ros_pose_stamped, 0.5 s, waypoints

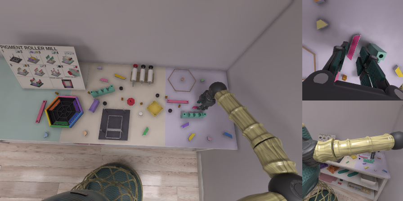R 759 -517 66, -1 0 -100, -100 -8 1, 32. Base. Camera 367 -207 1000, 36 2 -93, 19 -98 5
pose: {position: {x: 0.7592, y: -0.5170, z: 0.0660}, orientation: {x: 0.736, y: -0.677, z: -0.003, w: 0.004}}
gripper: {position: 0.0321}
base: {forward: 0.0000, left: 0.0000, turn_left: 0.000}

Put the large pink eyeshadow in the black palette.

pose: {position: {x: 0.7576, y: -0.5183, z: 0.0254}, orientation: {x: 0.725, y: -0.688, z: 0.001, w: 0.001}}
